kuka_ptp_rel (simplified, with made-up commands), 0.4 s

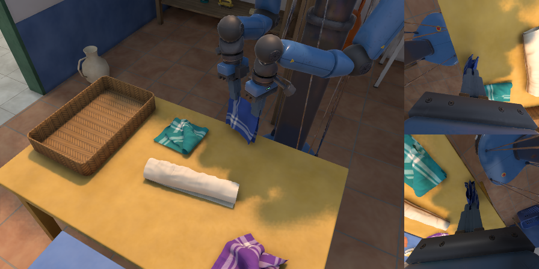R joints 3 -17 130 14 -107 -65, 336 -177 161, 10 22 -97, -92 40 0, 3. L joints -45 12 100 0 -112 -69, 378 -84 162, 0 0 -100, 91 -41 0, 3. Torso joints 763. Base. Camera 1102 100 810, -61 -32 -72, -48 88 2

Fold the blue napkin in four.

R: PTP_REL {A1 2.07, A2 -3.09, A3 1.46, A4 1.13, A5 -1.28, A6 -12.94}
R: GRIP(0.3)
L: PTP_REL {A1 -4.90, A2 -5.81, A3 6.91, A4 0.38, A5 -0.76, A6 16.69}
L: GRIP(0.5)
